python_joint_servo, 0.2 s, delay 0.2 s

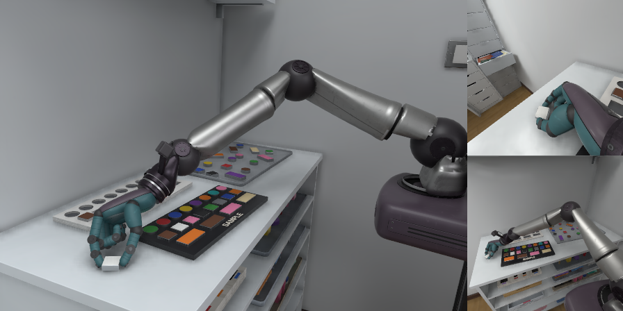R joints -12 71 53 71 -9 14 4, 493 556 14, -43 55 -72, 78 62 0, 13, tips 15 27 124, 15 65 125, 6 45 63, -10 43 56, -22 42 51. Torso joints 575. Base. Camera 36 931 362, 50 -83 -27, -85 -53 5
arm.servo_j([-0.208, 1.235, 0.919, 1.240, -0.155, 0.246, 0.074])
arm.gripper.move(0.013)
arm.move_thumb(0.015, 0.027, 0.124)
arm.move_index(0.015, 0.065, 0.125)
arm.move_middle(0.006, 0.045, 0.063)
arm.move_ring(-0.010, 0.043, 0.056)
arm.move_little(-0.022, 0.042, 0.051)
torso.move(0.575)
base.move(0.000, 0.000, 0.000)

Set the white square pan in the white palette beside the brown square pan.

arm.servo_j([-0.209, 1.239, 0.921, 1.238, -0.156, 0.245, 0.072])
arm.gripper.move(0.022)
arm.move_thumb(0.015, 0.020, 0.124)
arm.move_index(0.015, 0.073, 0.125)
arm.move_middle(0.006, 0.045, 0.065)
arm.move_ring(-0.010, 0.042, 0.058)
arm.move_little(-0.021, 0.041, 0.052)
